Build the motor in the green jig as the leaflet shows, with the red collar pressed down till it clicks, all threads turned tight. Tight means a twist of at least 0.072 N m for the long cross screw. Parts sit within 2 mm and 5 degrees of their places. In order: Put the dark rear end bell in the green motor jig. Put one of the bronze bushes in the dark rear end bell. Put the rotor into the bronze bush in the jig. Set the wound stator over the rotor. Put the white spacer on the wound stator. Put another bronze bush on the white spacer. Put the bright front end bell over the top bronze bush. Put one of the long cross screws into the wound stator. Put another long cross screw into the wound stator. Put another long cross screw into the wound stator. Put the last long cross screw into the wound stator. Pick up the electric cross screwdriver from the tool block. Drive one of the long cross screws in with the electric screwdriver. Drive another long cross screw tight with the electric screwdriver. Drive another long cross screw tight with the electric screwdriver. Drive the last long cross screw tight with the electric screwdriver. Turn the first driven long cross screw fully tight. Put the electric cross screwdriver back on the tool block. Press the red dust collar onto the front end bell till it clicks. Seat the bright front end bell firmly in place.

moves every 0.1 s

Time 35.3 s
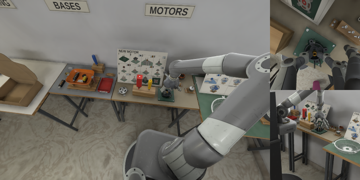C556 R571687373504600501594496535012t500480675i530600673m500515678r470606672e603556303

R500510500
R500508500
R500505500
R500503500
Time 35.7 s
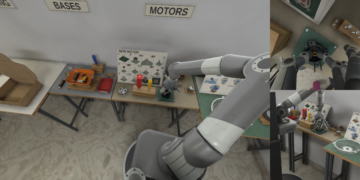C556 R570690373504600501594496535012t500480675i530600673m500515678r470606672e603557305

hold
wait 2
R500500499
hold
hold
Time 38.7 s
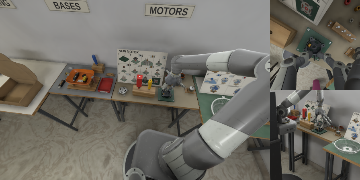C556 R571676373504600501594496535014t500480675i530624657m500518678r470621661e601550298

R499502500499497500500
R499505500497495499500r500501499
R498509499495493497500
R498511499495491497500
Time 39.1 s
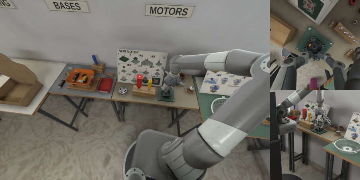C556 R570679373506600497591496542014t500480675i530624657m500518678r470625657e601553302

R497512499495490497500
R499513499495492497500
R499512499496494498500
R499510499
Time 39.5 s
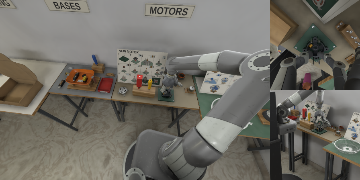C556 R570684372510599491584497553014t500480675i530624657m500518678r470625657e601558308

R500507500
R500505500500500500500
R500504500
R500502500
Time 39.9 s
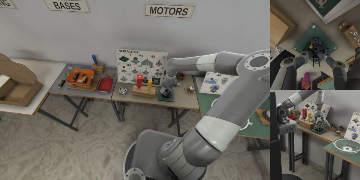C556 R570687372510599490584497554014t500480675i530624657m500518678r470625657e601559309

hold
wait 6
R500500501
hold
R500501502
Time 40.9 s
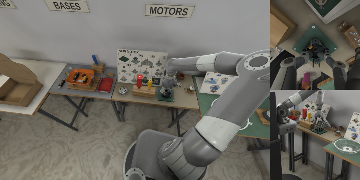C556 R570687372510599491584497554014t500480675i530624657m500518678r470625657e601560309

R500501504
R500500504
R500500504
R501500504
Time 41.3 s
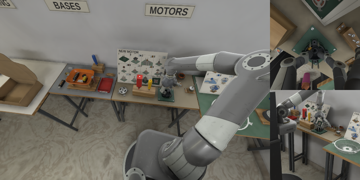C556 R570687374510599490584497554014t500480675i530624657m500518678r470625657e601560311

R501499504
R502498502
R502496500
R504493498
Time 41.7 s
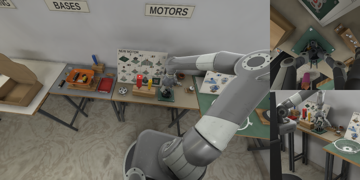C556 R570686375510599491584497554014t500480675i530624657m500518678r470625657e601560310

R505492497
R504493497
R503495498
hold
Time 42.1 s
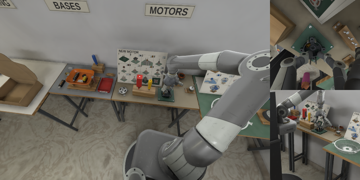C556 R572683374510599491584496554014t500480675i530624657m500518678r470625657e601558308

hold
hold
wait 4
R500498500
R500492500e502494500
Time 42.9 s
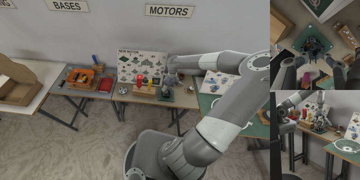C556 R572683374510599491584497554014t500480675i530624657m500518678r470625657e601558308

R500484500e502486501
R500478500e500479500
R500474500e498476498
R500477500e499478499
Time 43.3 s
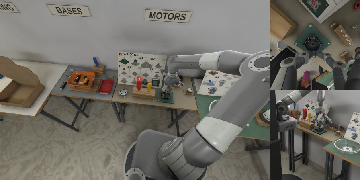C556 R572682374510599491584497554014t500480675i530624657m500518678r470625657e601558307

R500479500e500480500
R500481500e500481501
R500480500e500480501
R499479500e500480501
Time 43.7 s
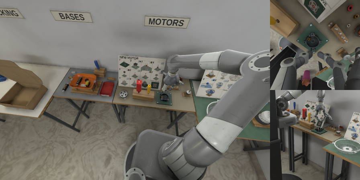C556 R572682374510599490584497554014t500480675i530624657m500518678r470625657e601558307

R500480500e500480501
R500486500e501483503
R500493500e501491503
hold
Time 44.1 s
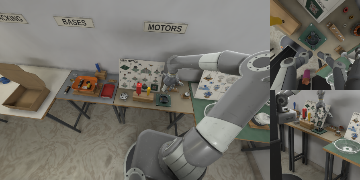C556 R572683374510599491584497554014t500480675i530624657m500518678r470625657e602559308

hold
hold
hold
R500501499502501500500t500496500m500503500
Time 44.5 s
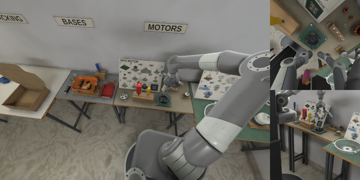C556 R572683374510599491584497554014t500480675i530624657m500518678r470625657e602559308

R500503499504502501500t500488500m500512500
R500505498507504502500t500480500m500520500
R500507498510505502500t500475500m500525500
R500508498513507502500t500475500m500524500
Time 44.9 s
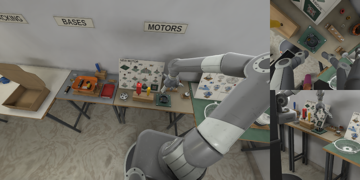C556 R572686374508600500587493549050t500463676i530624657m500536678r470625657e603557304

R499510497516508503500
R499511496517508504500
R499510497516508504500
R500509498513507503500e485486497
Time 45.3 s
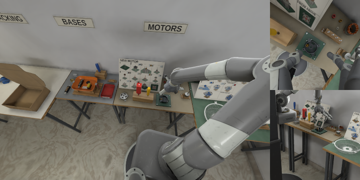C556 R572690373505597523593487535082t500447676i530624657m500552678r470625657e601551299

R499507497510505502500
R499506497510505502500
R500507496510505502500e511506497
R499509496510505503500e529519493
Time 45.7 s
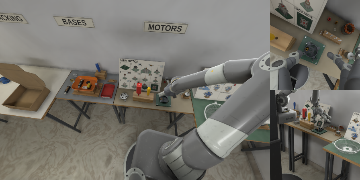C556 R572694372504593537596485525083t500446676i530624657m500552678r470625657e600549298

R500508499511506503500e540529489
R499508499513507503500e548541487
R499510499515508503500e552552486
R499511499517508503500
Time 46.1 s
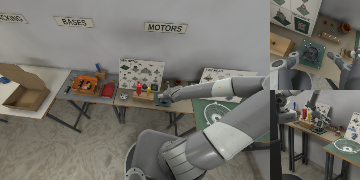C556 R571698371505585553598486513083t500446676i530624657m500552678r470625657e619566293

R499512499517508503500
R498512498517508504500
R499512498517508504500
R499511498515508503500
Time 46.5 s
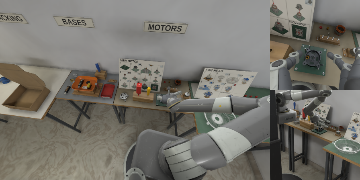C556 R571702371508569571600490498083t500446676i530624657m500552678r470625657e635594287

R499510498513507502500
R499509498510506502500
R499506498507504501500
hold
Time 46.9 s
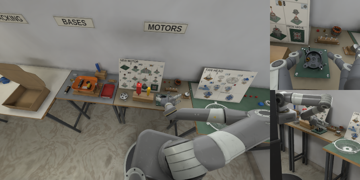C556 R570706371513558580599494488083t500446676i530624657m500552678r470625657e639614284

R500501500501500500500
hold
hold
hold
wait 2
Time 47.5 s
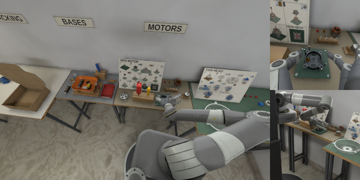C556 R570706371513557581599495488083t500446676i530624657m500552678r470625657e639614283

R500503500
R500507500
R500511500500501500500
R500514500
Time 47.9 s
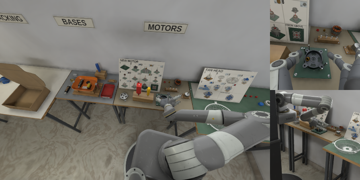C556 R570708371513557581599494488083t500446676i530624657m500552678r470625657e639617284

R500517499
R501517499
R500513500
R500510500
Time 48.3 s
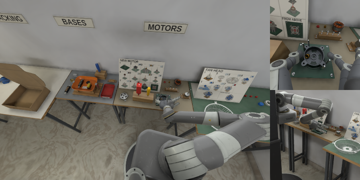C556 R570716371514557581599494487083t500446676i530624657m500552678r470625657e638623285

R499506500
R500503500
hold
hold
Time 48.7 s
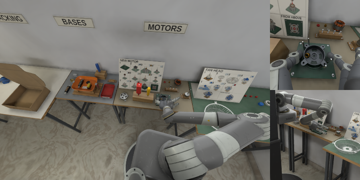C556 R570717371514557581599494487083t500446676i530624657m500552678r470625657e638624285

R500500500
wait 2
Rt500505500m500495500
hold
Rt500505500m500495500
Rt500505500m500495500
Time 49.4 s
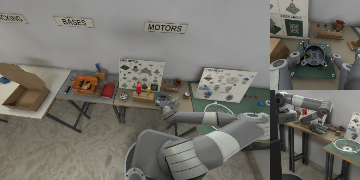C556 R570717371514557581599495487074t500450676i530624657m500547678r470625657e638624285

Rt500500501m500495500
Rt500499500m500495500
Rm500500501
Rt500507499i500498502m500492499r500498502
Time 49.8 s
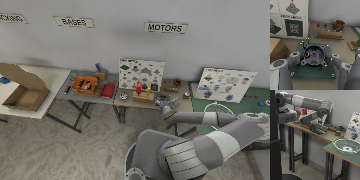C556 R570717371514557581599495487071t500449676i530624657m500544678r470625657e638624285

Rt500513498i500495504m500483497r500494505
Rt500518498i500493506m500476495r500493506
Ri500492506r500492506
Rt500519497i500492506m500476494r500492506
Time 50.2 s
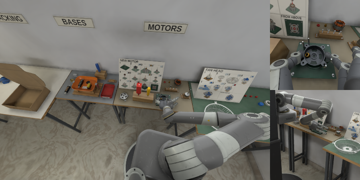C556 R570717371514557581599495487066t500452676i530616663m500541678r470616664e638624285

Rt500518497i500492506r500492506
Ri500492505r500492505
Ri500492505r500492505
R500499500i500492505m500476495r500492505
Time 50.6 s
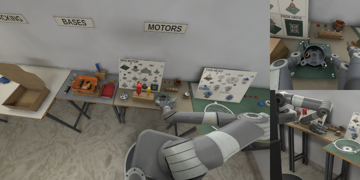C556 R570717371514557581599495487066t500452676i530607670m500541678r470606670e638624285

R500496500i500492505r500492505
R500494500i500492504r500493504
R500491500i500492504r500496502
R500487500
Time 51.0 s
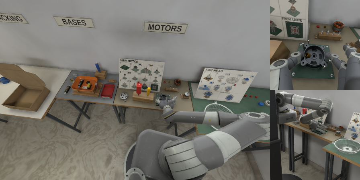C556 R570714371514558581599494487066t500452676i530597675m500541678r470599675e638622285

R499483500i500496502r500498501
R500481500
R500481500
R500483500
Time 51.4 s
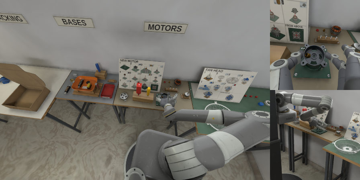C556 R570706371514558581599494487066t500452676i530595676m500541678r470598676e639616284

R500486500
R500491500
R500495500
hold
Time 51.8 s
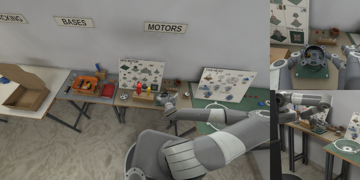C556 R570703371514558581599494487066t500452676i530595676m500541678r470598676e639612283

hold
hold
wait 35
R503499498500502501500e502502495
R508499497498505501500e502503494
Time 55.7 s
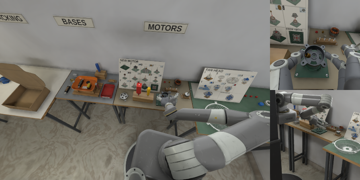C556 R571703370515558580599495485066t500452676i530595676m500541678r470598676e639612282

R515498494496508501500
R521498492495511501500
R525498492494514502500
R526499492493516503500
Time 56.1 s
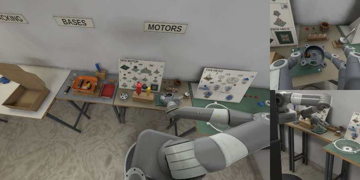C556 R581702367527565571594496467066t500452676i530595676m500541678r470598676e640611279

R525501493493517503500
R523502494492517504500
R521503495492517504500
R520504496493517504500e499497505
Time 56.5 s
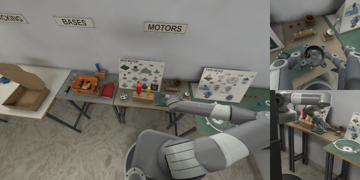C556 R591704363539574554583497445066t500452676i530595676m500541678r470598676e640608279

R517505497493516505500e498500505
R516505497493516506500
R514505499493516506500
R510505500494516506500
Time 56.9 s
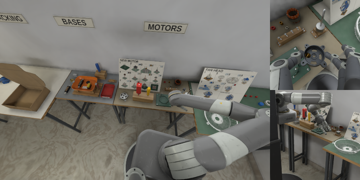C556 R598706362543583536567497426066t500452676i530595676m500541678r470598676e639607282

R506504501494516507500e497497510
R503504501495516509500e498501506
R501504502495515509500e499500505
R501504502495515509500
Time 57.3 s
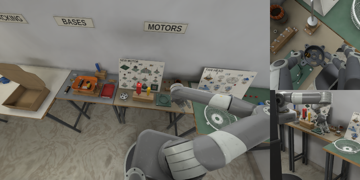C556 R599708362538590519548498412066t500452676i530595676m500541678r470598676e638606285

R502504502495515509500
R502505502496515509500
R502504502496515509500e500505502
R502503501496515510500
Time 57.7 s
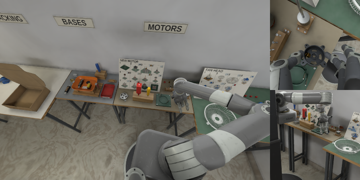C556 R600711363528596505526497404066t500452676i530595676m500541678r470598676e637607287

R502503501497514511500
R502503500499513512500
R503502500500513513500e507513482
R504501499500513513500
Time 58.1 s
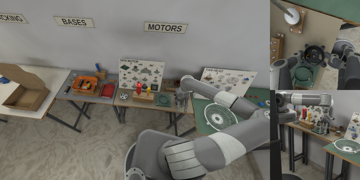C556 R600712363509600499506499400066t500452676i530595676m500541678r470598676e639610283

R503501499500512513500
R502501500500511513500
R502502500500509512500e505517483
R503502499500507511500
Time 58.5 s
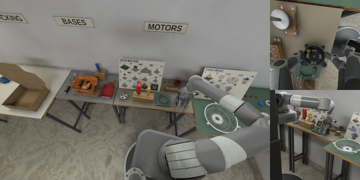C556 R601712362490600499490498400066t500452676i530595676m500541678r470598676e641616275

R502501499501504511500
R502500500502502510500
R501501499502501509500
R502501499502501509500
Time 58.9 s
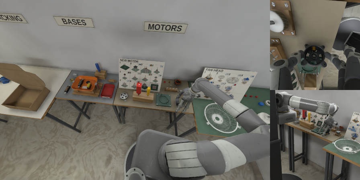C556 R601713362476597502487499401066t500452676i530595676m500541678r470598676e643622269

R501501500502500509500
R502500500501500507500e500514491
R501500500500501505500
R500501500500501503500
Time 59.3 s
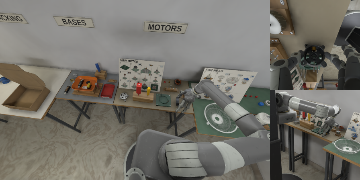C556 R602713362467594503487499401066t500452676i530595676m500541678r470598676e643628265

hold
hold
hold
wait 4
R501500500501500502500
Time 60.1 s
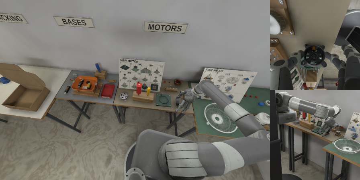C556 R602713362465594504487499401066t500452676i530595676m500541678r470598676e643628265

R501500499501500504500
R501500499501500506500
R501501500502500509500
R502502500502500511500
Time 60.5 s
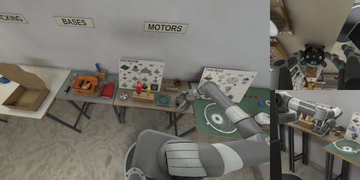C556 R602714362455589506487500401066t500452676i530595676m500541678r470598676e642632262

R502502500502500512500
R502502500502500511500e496520494
R501502500502500510500
R501501500502501509500
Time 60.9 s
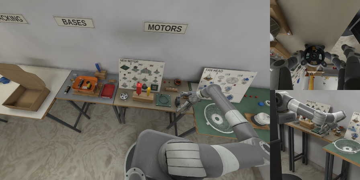C556 R602715362441580508487500401066t500452676i530595676m500541678r470598676e641641260

R502501499502501509500
R501501499502501509500
R501501500502501509500
R501501500501501508500
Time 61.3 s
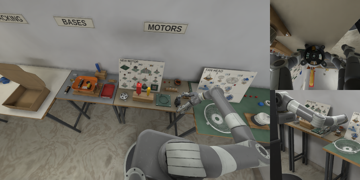C556 R603715362431571512485501401066t500452676i530595676m500541678r470598676e639646258

R501501500501501508500
R500501499502500507500
R500501499502500507500
R500500500501501507500e496512500
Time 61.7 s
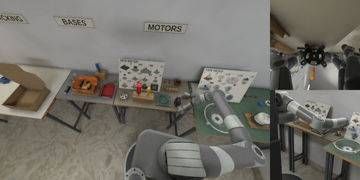C556 R603715362423563514484502401066t500452676i530595676m500541678r470598676e638650258

R501501500501501506500
R501501500501500504500
hold
R499500500500500501500
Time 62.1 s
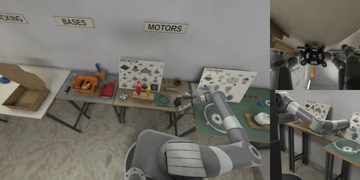C556 R603715362420559514484502401066t500452676i530595676m500541678r470598676e637653258

hold
hold
hold
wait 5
R500497500500500499500
